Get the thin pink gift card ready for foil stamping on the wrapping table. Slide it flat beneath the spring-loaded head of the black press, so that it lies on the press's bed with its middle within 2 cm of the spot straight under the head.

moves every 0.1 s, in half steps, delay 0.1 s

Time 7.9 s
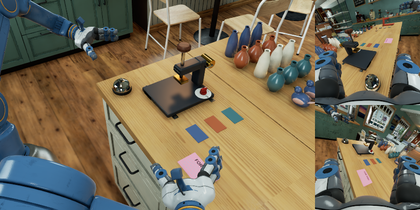C543 R519635346503514599595468502115t500428616i515570617m485570617e472565282 L450647492589512455454515412114t500572616i515429617m485429617e381593458

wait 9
L504502493503500503500i500501500m500501500
L531510461513504517500t500495500i500506500m500506500
L560520427525510533500t500488500i500512500m500512500
L574522411531512540500t500488500i500511500m500511500
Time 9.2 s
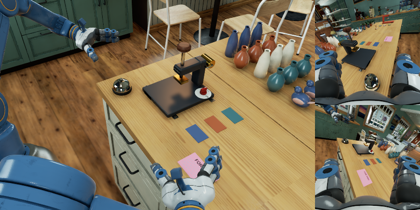C543 R519635346503514599595468502115t500428616i515570617m485570617e472565282 L453648488587519455452515414114t500571616i515431618m485431618e382590456

L574524409531512542500t500490499i500511499m500511499
L570524412532512544500t500490499i500510499m500510499
R498498500 L569524414534512543500t500497500i500502500m500502500
L570524416533510541500t500487501i500510501m500510501
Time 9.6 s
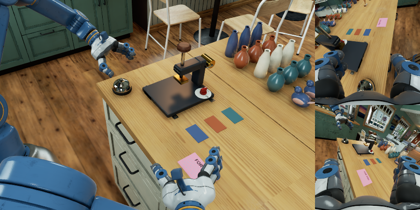C543 R519635346503514599595468502115t500428616i515570617m485570617e472565282 L469653468571555456439518423089t500557616i515445617m485445617e391576446

L571526416531510540500t500496500i500503500m500503500
L571530414531510540500t500492500i500507500m500507500
L571532414528510536500t500501499i500500499m500500499
L572532411521508528500i500499500m500499500
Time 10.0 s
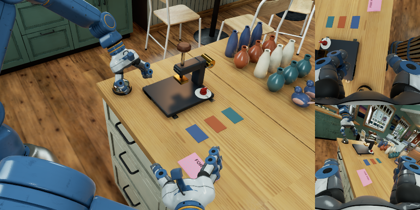C543 R519635346503514599595468502115t500428616i515570617m485570617e472565282 L485660450547582468428514432076t500550616i515451618m485451618e406570435

L574534411516504521500
L572538409515504517500
L572540409512504515500t500501500
L574540409512504515500
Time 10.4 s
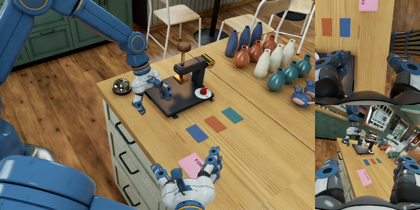C543 R519635346503514599595468502115t500428616i515570617m485570617e472565282 L501668430530593478422510438078t500551616i515450618m485450618e426571423

L572542409512504515500
L570542412512504515500
L571542414512504515500
L571542414514504515500
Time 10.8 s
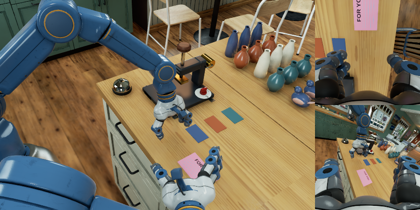C543 R519635346503514599595468502115t500428616i515570617m485570617e472565282 L518677411517597486419506441078t500551616i515450618m485450618e445580407

L568540417514506515500
L559536425512506515500
L549530440510504514500
L533518461508502508500
